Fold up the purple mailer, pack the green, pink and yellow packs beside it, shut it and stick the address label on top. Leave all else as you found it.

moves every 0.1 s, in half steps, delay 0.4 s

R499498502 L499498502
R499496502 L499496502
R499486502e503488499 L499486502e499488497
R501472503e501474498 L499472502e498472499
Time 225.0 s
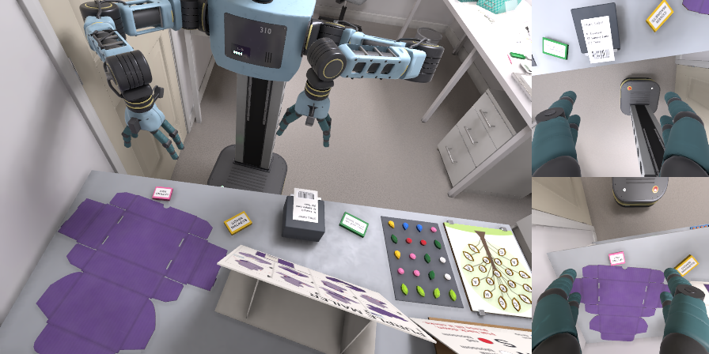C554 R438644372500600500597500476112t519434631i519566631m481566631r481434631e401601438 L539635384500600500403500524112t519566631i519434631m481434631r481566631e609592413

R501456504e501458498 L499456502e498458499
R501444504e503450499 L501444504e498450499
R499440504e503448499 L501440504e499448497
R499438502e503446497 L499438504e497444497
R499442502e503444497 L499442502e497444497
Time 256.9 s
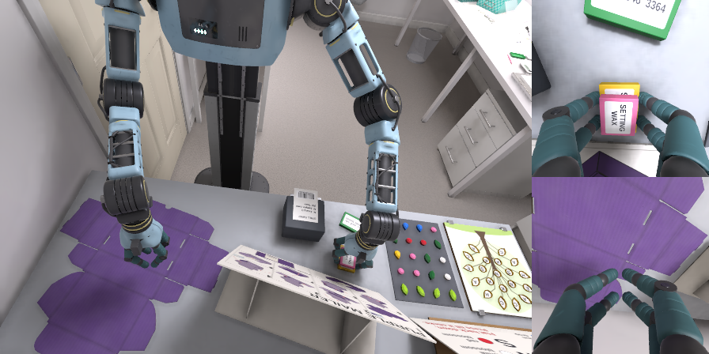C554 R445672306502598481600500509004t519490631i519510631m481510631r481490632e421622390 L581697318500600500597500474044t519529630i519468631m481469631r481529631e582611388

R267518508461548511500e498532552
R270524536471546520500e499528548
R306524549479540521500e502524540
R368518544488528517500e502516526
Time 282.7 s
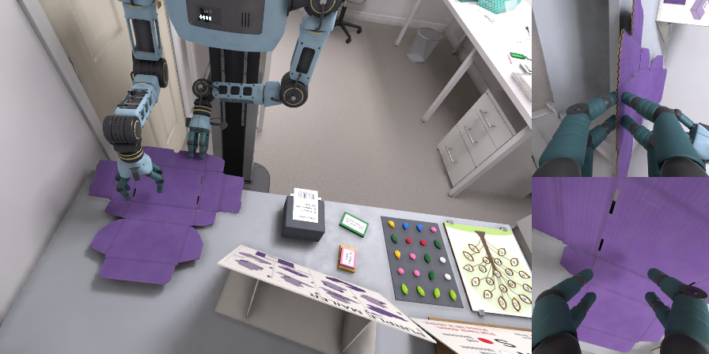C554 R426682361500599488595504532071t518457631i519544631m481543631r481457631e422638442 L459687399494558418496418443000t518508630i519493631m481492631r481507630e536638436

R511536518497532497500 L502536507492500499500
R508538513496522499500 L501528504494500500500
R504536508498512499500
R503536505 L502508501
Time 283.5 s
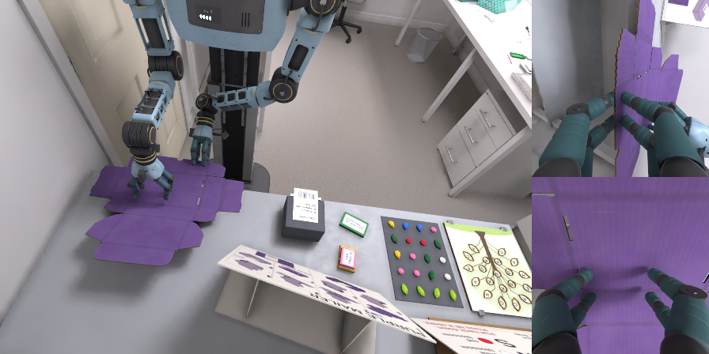C554 R429694366499599483600500493071t518457631i519544631m481543631r481457631e432638452 L459700402494547412497412453000t518507630i519493631m481492631r481508630e528637439

hold
Rt500501501i500500501
hold
hold
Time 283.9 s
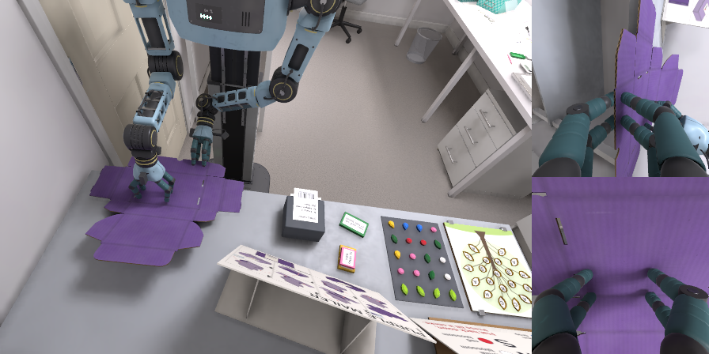C554 R429696366499599483600500492071t518456630i519543630m481543631r481457631e432638451 L459700402493547412497412453000t518507630i519493631m481492631r481508630e528637439

Ri500500502 L501492498506500500500t500496499i500509496m500505498r500495499
L499480496513500498500t500499500i500501500m500501500r500499500
Rt501502501 L500462487524500497500t500502500i500498500m500498500r500502500
Ri500500501 L498450479530500497500t500501500i500500499m500500499r500501500
L498444468535500496500t500503500i500499499m500499499r500503500
R499514502 L496444461537500497500t500501500i500504499m500503499r500501500
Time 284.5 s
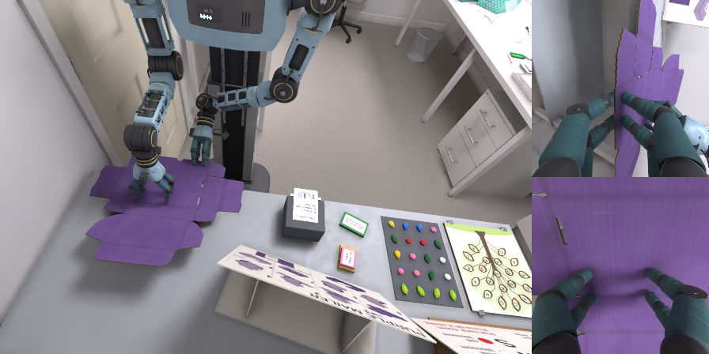C554 R429696366499599484600500492071t518456631i519543631m481543631r481457631e432638451 L459699402493548413497412452000t518508630i519492631m481492631r481508630e529637439

L494448452537500497500t500508500i500495498m500496498r500508500
L492454445536500499500t500508501i500495498m500496498r500508501
Rt500502500 L494466439536500499500t500508501i500496497m500496498r500508501
Ri500499501 L492476439536500499500i500500497m500500498
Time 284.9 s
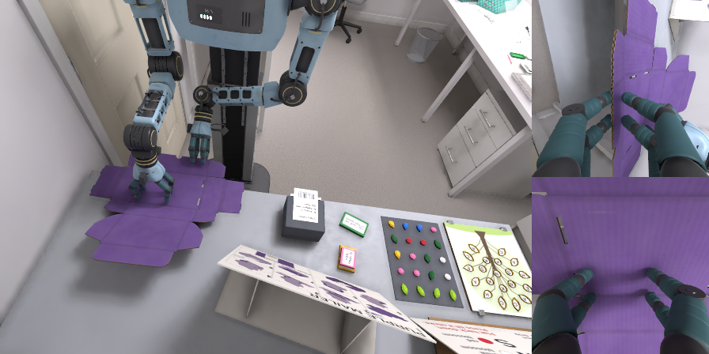C554 R429696366499599484600500492071t519456631i519543631m481543631r481457631e432638451 L459692399495564423495423436008t518509630i519485633m481485632r481509630e535638436

L493488437537500497500i500503497m500504498r500503500
L493498437535500496500i500505497m500506498
L494506439532498498500i500506498m500507498
Rt499502501 L494512446530498499500i500507499m500507499
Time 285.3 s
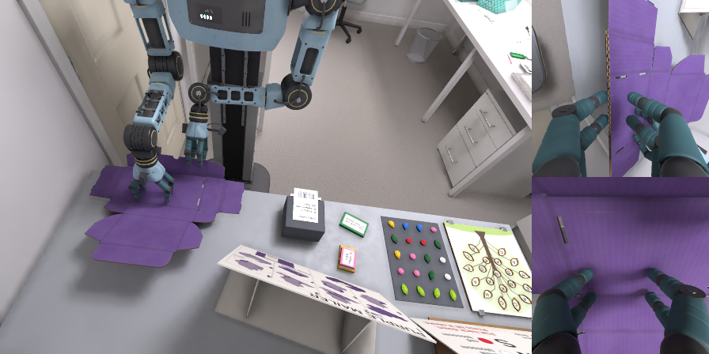C554 R429696366499599483600500492071t519457631i519544631m481543631r481457631e432638451 L459686391495579439494439421025t518517631i519476632m481476632r481517631e537638432

L495514456m500508499
Ri500498500 L497512470511500499500i500507500m500508499
L498508480m500509499
Rt500501500 L499504491m500509499
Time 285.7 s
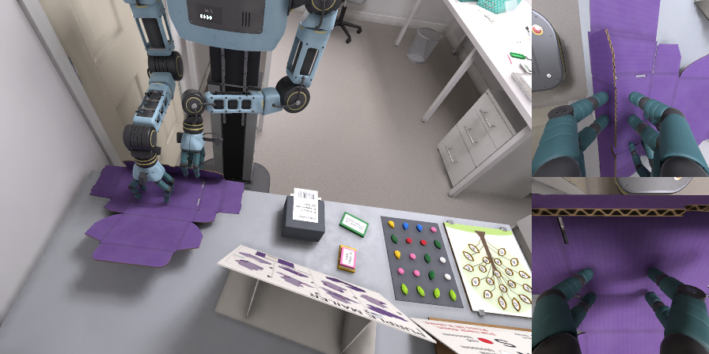C554 R429696366499599483600500492071t519457631i519544631m481543631r481457631e432638451 L458686381497590457493457410025t518519631i519477630m481477630r481519631e534636426

L500498500500500500500
L501494511502500501500i500503500m500507499
Ri500497501 L501490523504500499500i500501501
L502488534507500498500i500499501
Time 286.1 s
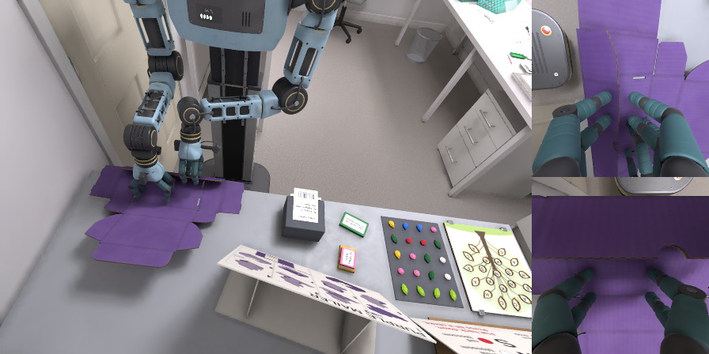C554 R429696366498599484600500492070t518457631i519544631m481543631r481457631e432638451 L457687377497593463493463407021t518519631i519481630m481480631r481519631e531635423

L501492542509498499500i500498501m500503499
L503496545509498499500t500506500i500492501m500496500r500505500
L508492540508498501500t500518500i500480500m500481500r500517500
L514482530509496505500t500524500i500475500m500469500r500523500
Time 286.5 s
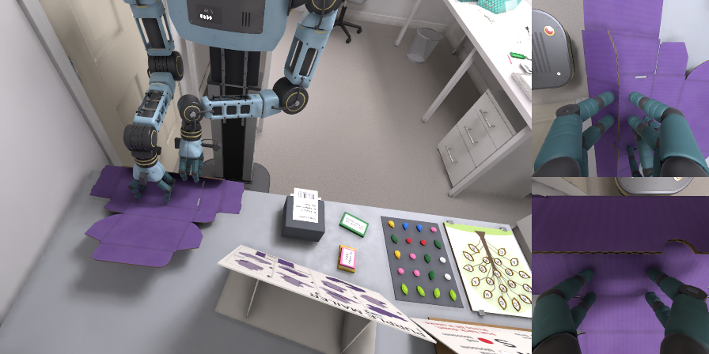C554 R429696366499599484600500492071t518457631i519544631m481543631r481457631e432638451 L458686380497594465493465407018t518519631i519484630m481484631r481519631e531635423

L525464506512488514500m500468499r500520500
L534452477514480523500m500483500
L542456455514472530500m500495500
Ri500496500 L545468437511468531500m500502501
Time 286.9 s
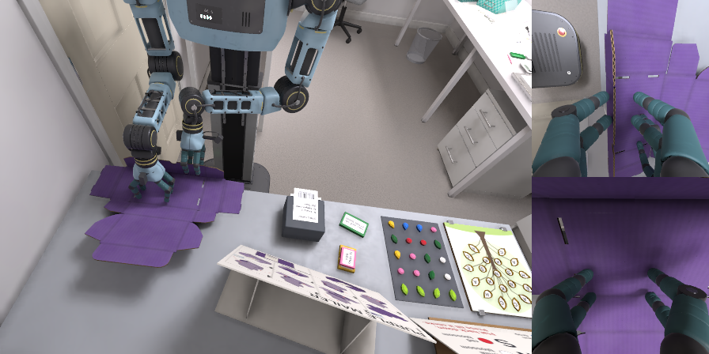C554 R429696366499599484600500492071t518457631i519544631m481543631r481457631e432638451 L458684387497595470493469405039t518529631i519474631m481476631r481527631e532636426

L546478429511466533500e539502510
L547484425511466533500i500499500m500502500e534502511
Ri500496501 L547486425511466533500
L546488427509466530500
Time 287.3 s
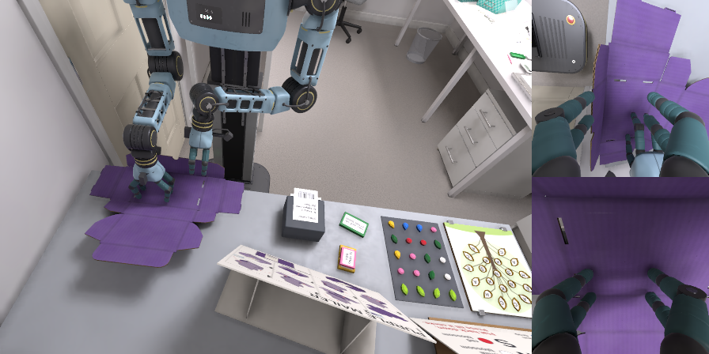C554 R429696366499599484600500492071t518457631i519544631m481543631r481457631e432638451 L464677383487596476509477403069t518543631i519458631m481454631r481542631e539637428

L545490426509466530500
L540492429511466531500
Rt500502500 L525500428513468531500
L511508432515468532500
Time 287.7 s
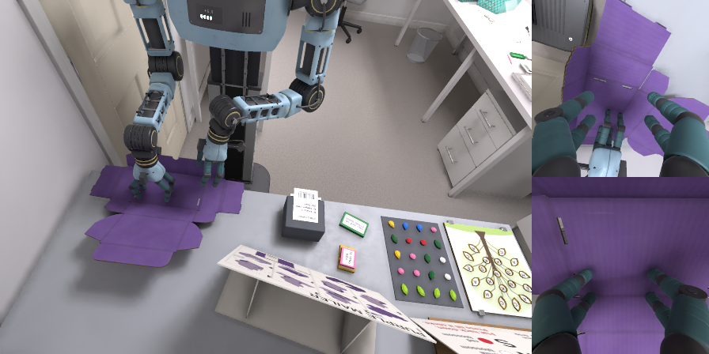C554 R429696366498599484600500492071t518457631i519543631m481543631r481457631e432638451 L472674371473594478531488406070t518543631i519457631m481457631r481543631e545637429

L498514432517468531500e473500487
L493518437519470531500
Rt500503501 L490518438519470531500
L488520438517470531500
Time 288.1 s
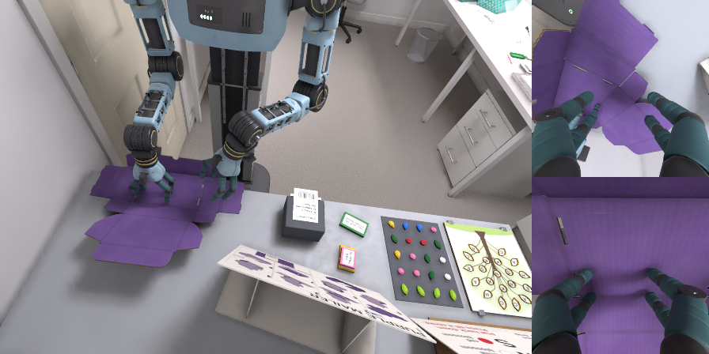C554 R429696366499599484600500492071t518456631i519543631m481543631r481457631e432638451 L478673359460589479550502414070t518543631i519457631m481457631r481543631e548637428

L488520438517470531500
L488520438519470531500
L488520438519470531500
L488520438520470529500
